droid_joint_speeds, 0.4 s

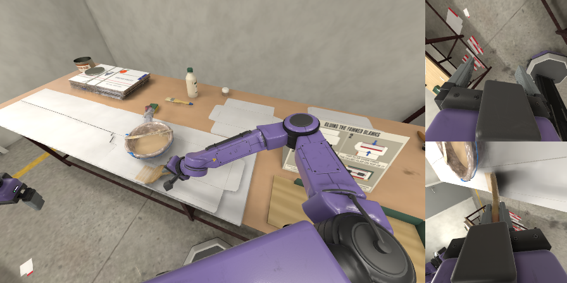R joints 89 29 73 116 29 48 -44, 463 77 995, 43 58 -70, -43 -55 -72, 17. L joints 137 92 53 116 -55 -136 68, 406 495 1109, 2 34 -94, -5 -94 -34, 94. Torso joints 834. Base. Head -17 50. Camera 124 -22 1546, 62 -19 -77, -29 -96 0

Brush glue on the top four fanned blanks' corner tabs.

[0.26, 0.23, 0.07, 0.27, 0.26, 0.12, -0.13, 1.00, 0.05, -0.02, 0.00, -0.02, 0.08, -0.07, 0.03, 0.00, -0.020, 0.000, 0.000, 0.000, 0.00, 0.00]
